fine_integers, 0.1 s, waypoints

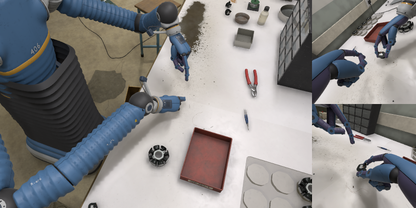R 714 30 41, -15 53 -84, 94 32 4, 0, tips 25 59 142, 24 97 145, 6 31 67, -9 29 62. L 698 165 112, -4 -21 -98, -91 41 -5, 0, tips 35 -90 107, 30 -118 142, 5 -31 68, -8 -28 61. Camera 866 -547 858, -20 55 -81, 94 33 -1
71444,2998,4149,-15251,-21635,-5007,0,2519,5934,14187,2414,9735,14465,579,3062,6709,-862,2853,6166,69844,16488,11201,16186,-25082,2369,0,3488,-9012,10653,2992,-11808,14166,516,-3091,6750,-846,-2832,6143

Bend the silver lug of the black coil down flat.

73139,2207,1960,-14864,-20077,-5829,0,2591,6480,13953,2484,9305,14485,583,2999,6760,-864,2861,6170,71694,9801,7272,15205,-25377,2790,0,3481,-9015,10742,2996,-11790,14171,513,-2995,6764,-841,-2815,6125
